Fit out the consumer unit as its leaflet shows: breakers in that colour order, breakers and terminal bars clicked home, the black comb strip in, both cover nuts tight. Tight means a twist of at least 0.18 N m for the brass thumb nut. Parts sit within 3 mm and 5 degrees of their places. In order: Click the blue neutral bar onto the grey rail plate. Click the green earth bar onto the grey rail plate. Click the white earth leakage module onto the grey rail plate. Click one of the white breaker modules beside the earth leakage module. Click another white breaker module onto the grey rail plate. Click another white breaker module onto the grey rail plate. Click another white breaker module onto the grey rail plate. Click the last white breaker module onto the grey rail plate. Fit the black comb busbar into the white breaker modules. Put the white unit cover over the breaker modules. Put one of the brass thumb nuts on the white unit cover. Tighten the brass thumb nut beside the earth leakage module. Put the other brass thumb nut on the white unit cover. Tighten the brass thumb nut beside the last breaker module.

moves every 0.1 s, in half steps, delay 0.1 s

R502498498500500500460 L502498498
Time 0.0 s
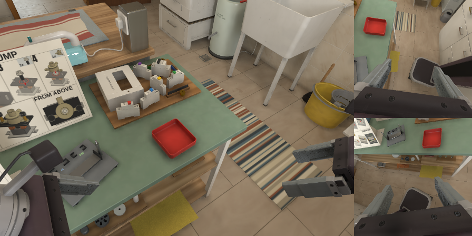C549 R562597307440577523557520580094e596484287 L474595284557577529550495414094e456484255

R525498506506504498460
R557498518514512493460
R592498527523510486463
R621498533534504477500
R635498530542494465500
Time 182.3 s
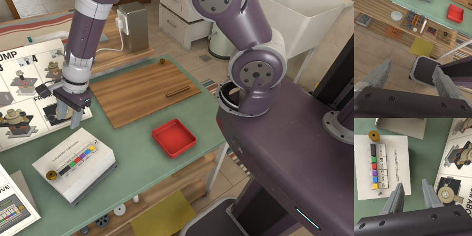C549 R421637367463591480416476548042e481528368 L547616233456577546568495573094e580505224

R505498568502494530500
R506498582506492534500
R513500601515492537500
R518500617523490538500
R527502626531490534500
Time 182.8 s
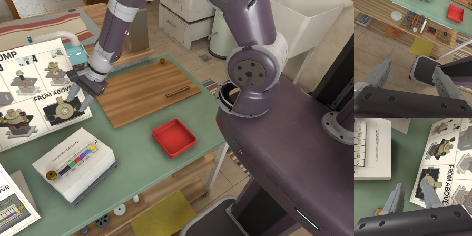C549 R423637388441578481423452542042e492535379 L547616233456577546568495573094e580505225

R533504630538492525500
R541506627543492515500
R549506625545492507500
R557508622546492501500
R563508620546494493500
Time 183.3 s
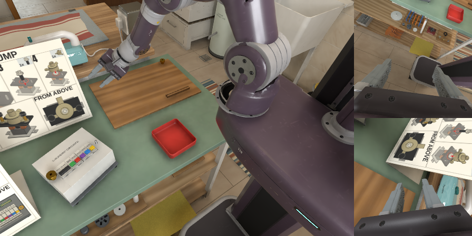C549 R432638423427568499433427514042e505545391 L547616233456577546568495573094e580505225

R570510615543494481500
R578512611540492469500
R586512606533492460500
R587512598527494454500
R576508581519494457500
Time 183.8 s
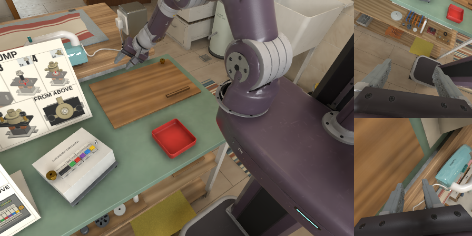C549 R452642454440577521420442483042e512547401 L547616233456577546568495573094e580505225

R563506562512496465500
R549504545508498471500
R539502535504498478500
R537502533503498480500
R539504533503498480500
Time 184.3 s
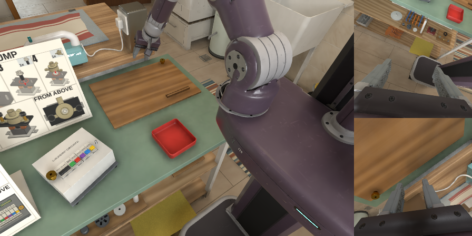C549 R467644471464589527408470474042e511542412 L547616233456577546568495573094e580505225

R547504541500498478500
R558506554500498474500
R575512571500498472500
R582522576498498472500
R567536561499498480500
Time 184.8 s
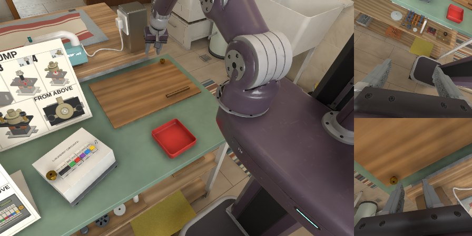C549 R482646485483595527404491472042e513547420 L547616233456577546568495573094e580505225

R541544539501498488500
R517528517
R504508504
R500498498
hold
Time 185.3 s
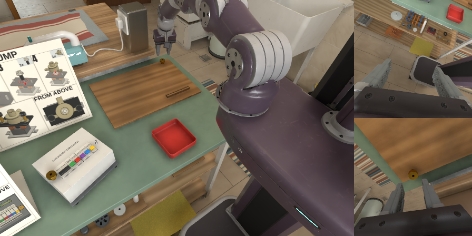C549 R492654494493596526404500471042e516562424 L547616233456577546568495573094e580505225

R500500498
R500520496502502502500
R497540492
R497544492
R500534496
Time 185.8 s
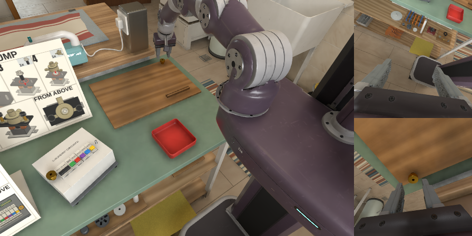C549 R491659494492596527404500472042e516565424 L547616233456577546568495573094e580505225

R502518498
R502504500
hold
R500498498500500500460
R500498498500500500460
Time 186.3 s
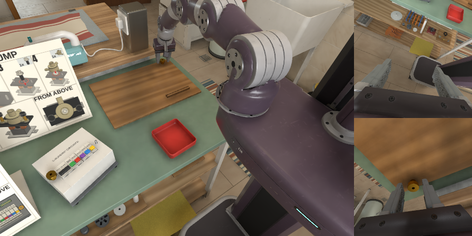C549 R491664493492596527404500472042e516570424 L547616233456577546568495573094e580505225

R500498498500500500464
hold
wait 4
R502496496
hold
hold
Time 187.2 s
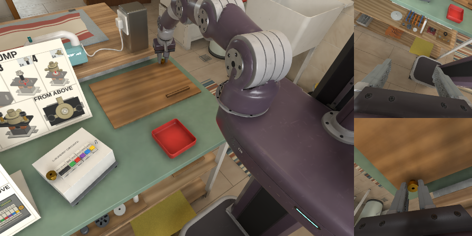C549 R491664493492596527404500472024e516569424 L547616233456577546568495573094e580505225

R500498498
hold
R498492496
R493468486502492498500
R482444471506480494500
R466440446513466485500
R455452427519456481500
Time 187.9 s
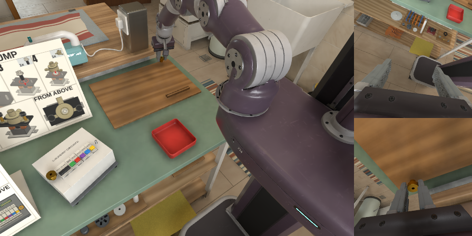C549 R489658490492595529406503465024e514560423 L547616233456577546568495573094e580505225

R457468431519458481500
R466480446515466483500
R473488460513472487500
R478490468513476489500
R480490467513476487500
